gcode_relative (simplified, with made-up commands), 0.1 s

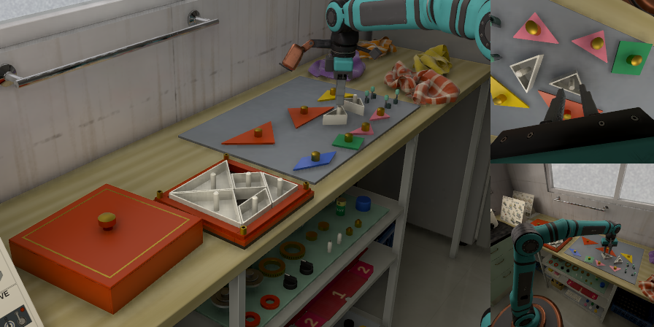R 679 -356 882, 0 0 -100, -50 86 0, 28. Base. Camera -25 1103 1507, 51 -73 -46, -82 -57 1

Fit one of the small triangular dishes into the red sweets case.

G91 G1 X0.0 Y0.3 Z-0.7
